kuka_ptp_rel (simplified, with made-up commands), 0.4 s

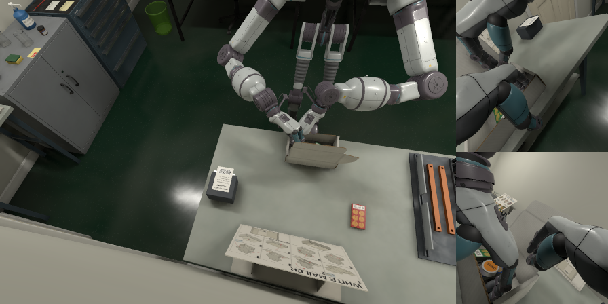R joints 46 39 -32 111 -124 35 172, 730 -74 117, 41 40 -82, 59 57 57, 4, tips 21 46 153, 30 70 155, 6 70 155. L joints 70 30 -70 114 30 -78 49, 619 -55 25, -3 2 -100, -90 43 4, 75, tips 21 -11 153, 30 -109 155, 6 -105 155. Torso joints 483. Base. Camera 1292 -139 1094, -43 -21 -88, -23 97 -12

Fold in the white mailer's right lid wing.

R: PTP_REL {A1 0.64, A2 1.64, A3 -0.35, A4 -0.92, A5 8.41, A6 -0.01, A7 -7.34}
R: GRIP(5.5)
R: SET_middle({middle_x 0.1, middle_y 1.2, middle_z 0.4})
L: PTP_REL {A1 -0.06, A2 0.03, A3 -0.02, A4 -0.02, A5 -0.02, A6 0.05, A7 -0.01}
L: GRIP(74.5)
L: SET_index({index_x -0.5, index_y 4.1, index_z -0.3})
L: SET_middle({middle_x 0.6, middle_y 1.0, middle_z 0.2})
